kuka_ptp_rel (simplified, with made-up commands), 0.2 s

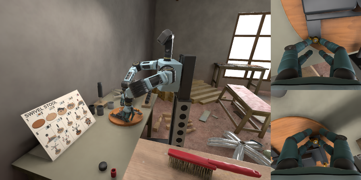R joints 84 28 -115 99 -101 63 33, 420 -87 59, 0 0 -100, -74 -67 0, 17, tips 19 -17 131, 19 16 131, -19 16 131, -19 -17 131. L joints 84 50 -119 120 -112 64 -50, 354 177 60, 0 0 -100, -59 -81 0, 18, tips 19 17 131, 19 -17 131, -19 -17 131, -19 16 131. Torso joints 651. Base. Camera 227 1143 670, 7 -94 -34, -100 -8 2

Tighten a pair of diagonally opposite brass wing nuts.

R: PTP_REL {A1 -0.41, A2 0.76, A3 0.53, A4 0.94, A5 -0.67, A6 0.54, A7 10.84}
L: PTP_REL {A1 1.07, A2 -0.13, A3 -1.11, A4 -0.59, A5 0.77, A6 -0.82, A7 -11.10}
L: GRIP(14.4)
L: SET_index({index_x 0.0, index_y 1.1, index_z 0.4})
